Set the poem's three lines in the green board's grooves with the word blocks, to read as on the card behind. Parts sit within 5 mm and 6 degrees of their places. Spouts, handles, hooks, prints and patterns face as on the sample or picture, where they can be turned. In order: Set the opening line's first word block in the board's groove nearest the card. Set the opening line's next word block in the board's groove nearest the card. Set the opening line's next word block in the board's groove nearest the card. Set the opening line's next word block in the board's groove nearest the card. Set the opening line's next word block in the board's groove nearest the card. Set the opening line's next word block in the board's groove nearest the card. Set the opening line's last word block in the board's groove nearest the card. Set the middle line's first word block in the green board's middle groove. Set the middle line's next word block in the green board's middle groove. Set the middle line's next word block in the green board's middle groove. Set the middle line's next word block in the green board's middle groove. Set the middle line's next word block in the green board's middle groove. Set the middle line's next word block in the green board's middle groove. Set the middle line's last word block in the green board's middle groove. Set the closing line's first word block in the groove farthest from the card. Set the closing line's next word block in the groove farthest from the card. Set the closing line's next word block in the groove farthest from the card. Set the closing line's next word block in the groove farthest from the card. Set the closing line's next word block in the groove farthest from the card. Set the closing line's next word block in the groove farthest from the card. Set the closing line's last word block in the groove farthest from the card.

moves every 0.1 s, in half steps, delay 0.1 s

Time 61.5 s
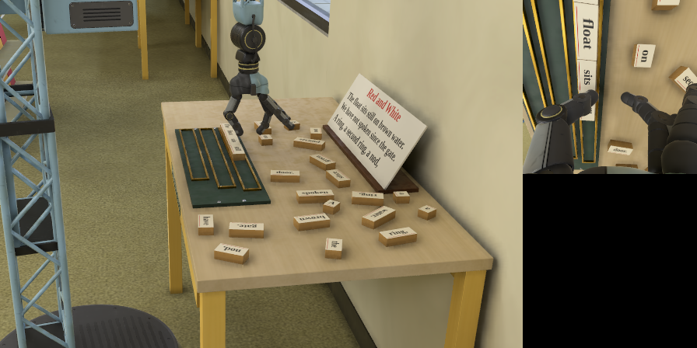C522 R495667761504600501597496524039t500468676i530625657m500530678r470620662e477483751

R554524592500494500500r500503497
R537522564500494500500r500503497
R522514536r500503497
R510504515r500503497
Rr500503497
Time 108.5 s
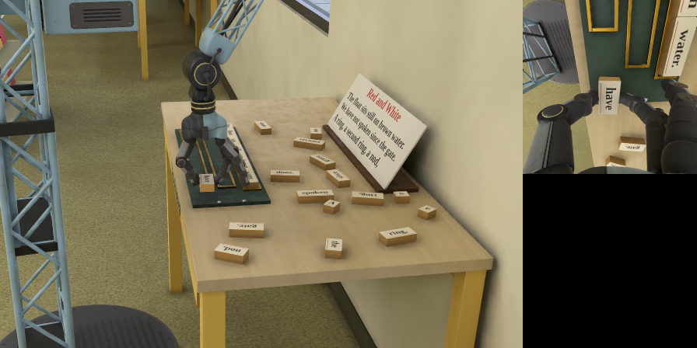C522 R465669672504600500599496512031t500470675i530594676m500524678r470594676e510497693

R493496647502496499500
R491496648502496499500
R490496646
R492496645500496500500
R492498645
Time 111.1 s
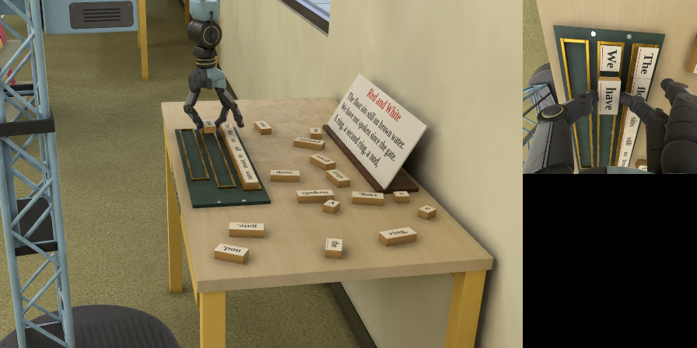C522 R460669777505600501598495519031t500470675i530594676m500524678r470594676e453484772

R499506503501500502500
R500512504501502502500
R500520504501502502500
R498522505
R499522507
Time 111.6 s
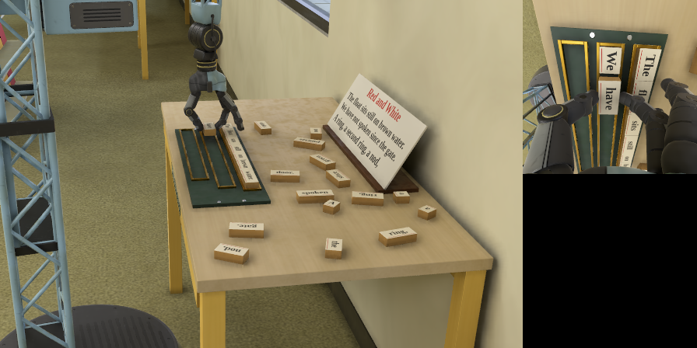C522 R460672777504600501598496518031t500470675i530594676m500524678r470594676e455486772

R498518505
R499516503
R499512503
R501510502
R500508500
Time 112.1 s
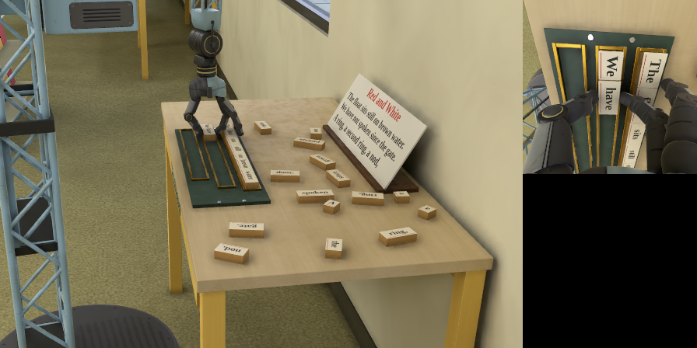C522 R460676779504600501598496518031t500470675i530594676m500524678r470594676e456491773

hold
R497502499
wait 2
Rt500506499m500490498
Rt500502499m500497499
Rt500499500m500501500
hold
Rt500499500
Rt500499500m500501500
R502502499t500498500i500504498m500502500r500504498
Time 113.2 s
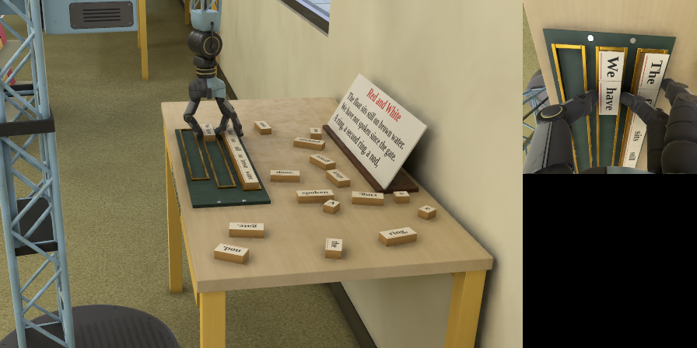C522 R459677779504600501598496518034t500469675i530594676m500526678r470594676e456492774

R502496499t500498500m500503500
R502488499t500498500
R502476499t500499500m500503500
R504468500500504500500t500501500i500510495m500502500r500510495
R520464503500512500500i500514492r500514492
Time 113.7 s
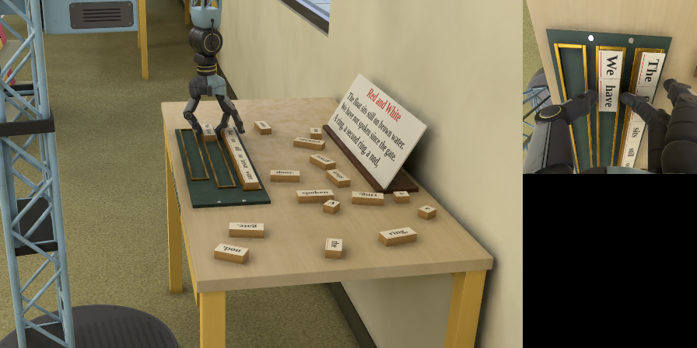C522 R460672779504600501598496517039t500467675i530600673m500529678r470600673e455488772

R540468506498524501500t500501501i500519488r500519488
R576474514498544501500i500516489r500513492
R605482519500562500500i500512492r500509494
R628488522500576500500i500507495r500507495
R639492526500584500500i500503497r500506495
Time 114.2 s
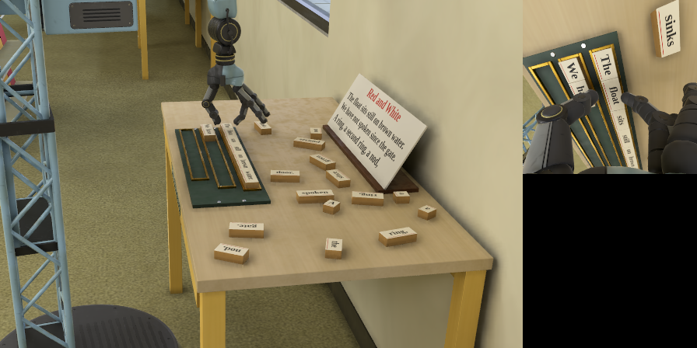C522 R480667782503600499597497475039t500468676i530624658m500530678r470620661e456484771

R643494530500586500500i500501499e492540523
R645498529499586498500i500503497e492556527
R647504528499586498500e495574530
R646508526499586498500
R640516525501584497500i500504496
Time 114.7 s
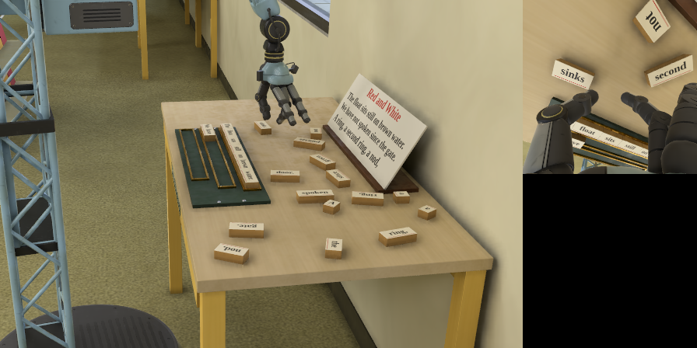C522 R517666789501600496551497414039t500468676i530622660m500530678r470624657e455501777

R633522524501580497500
R615520520501568497500
R591516517501554497500i500503497
R558510510501536497500
R531504504502520499500i500503497
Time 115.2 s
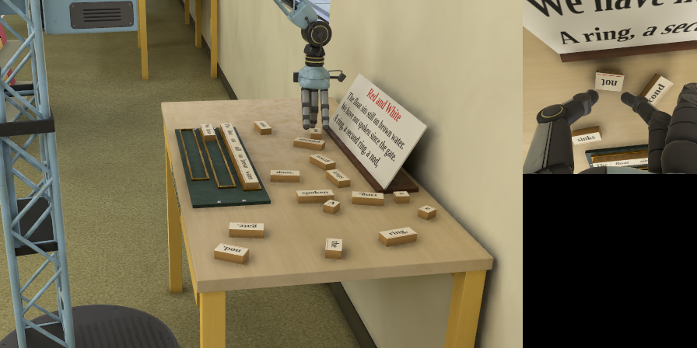C522 R544671794499600496498495400039t500468676i530621660m500530678r470624657e462523776

R512500501
R504500498
Ri500503497
hold
hold
Ri500503497
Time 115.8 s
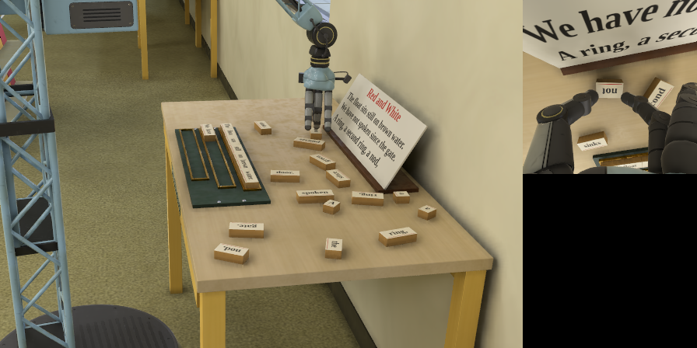C522 R545671794499600496495496400039t500468676i530619662m500530678r470624657e463523775

hold
R498498501i500503497
Ri500503497
Ri500503497
Ri500503497
hold
Rt500497500i500505496m500503501
Rt500493500m500507501
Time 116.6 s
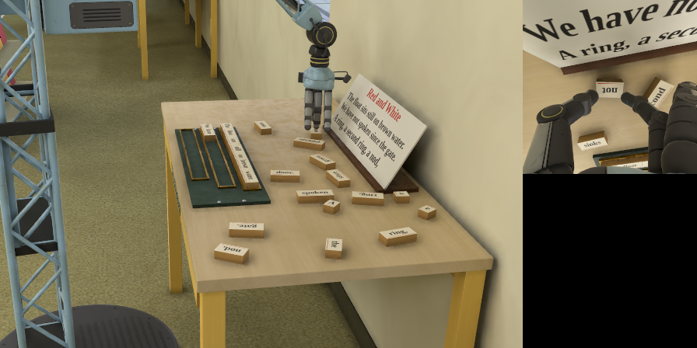C522 R545671794499600496495496400039t500468676i530616665m500530678r470624657e463523776

Rt500490500i500506495m500510500
Rt500489500i500505496m500511500
Ri500504496
hold
Rt500497500
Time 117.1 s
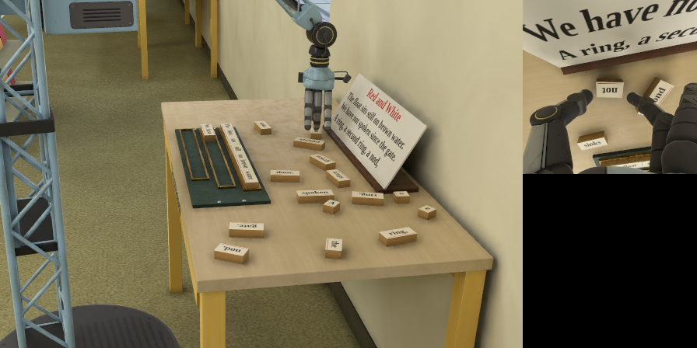C522 R545671794499600496495496400062t500457676i530622659m500542678r470624657e463523776

hold
R499504498i500501499
R501512497499498498500
R501524497
R502532499497498499500
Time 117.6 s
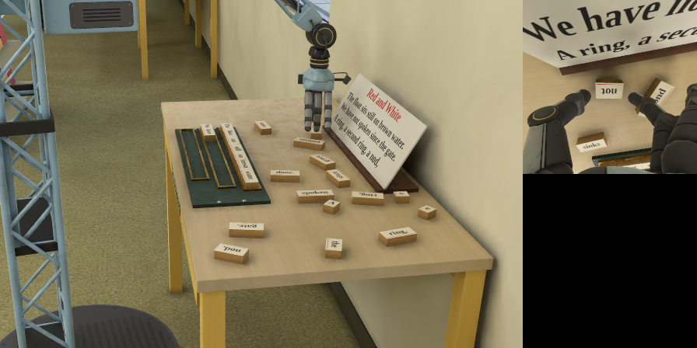C522 R545673794500600496496496400066t500454676i530625657m500543678r470624657e463525776

R502532499
R502524499
R501514497
R500506500
hold
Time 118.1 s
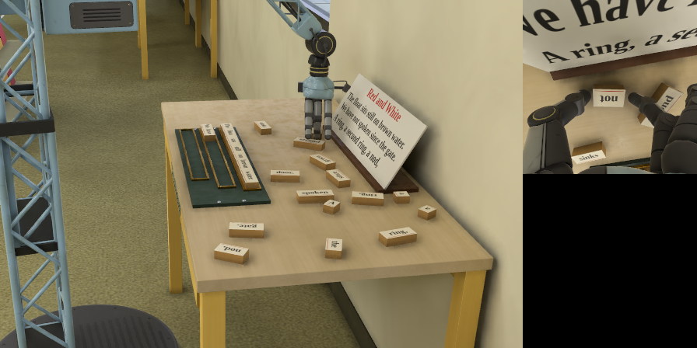C522 R545679794500600495497495400066t500454676i530625657m500543678r470624657e464530775

R500500500
hold
Rt500503500m500497500
Rt500505500m500495500
Rt500505500m500495500
Rt500505500m500495500
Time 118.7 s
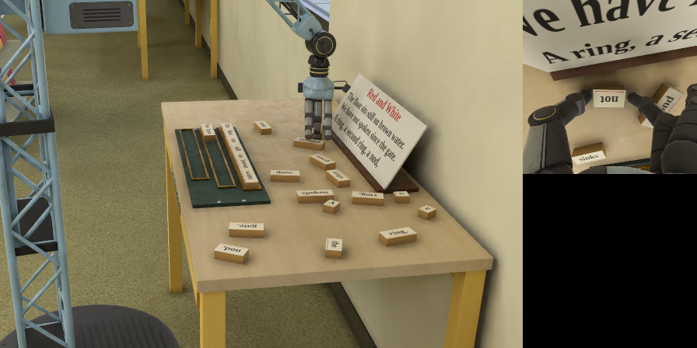C522 R545679794500600495497495400060t500457676i530625657m500540678r470624657e464530775

Rt500505500m500495500
Rt500505500m500494500
Rt500501500m500499500
Rt500503499i500497503m500495499r500497503
R500496500i500494505r500493506
R500488500t500504499i500493506m500494499r500493506
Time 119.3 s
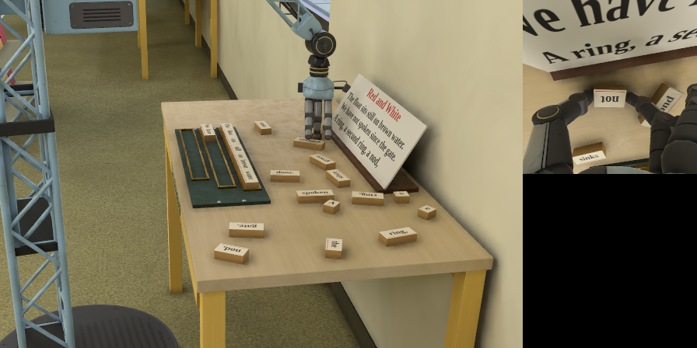C522 R545679794500600495497495400052t500461676i530623658m500536679r470623658e464530775

R498476501i500492506r500494505
R494464501i500493505r500495504
R481458503i500494505r500496503e482460512
R464458505e469454519
R452476508501498502500e463462520
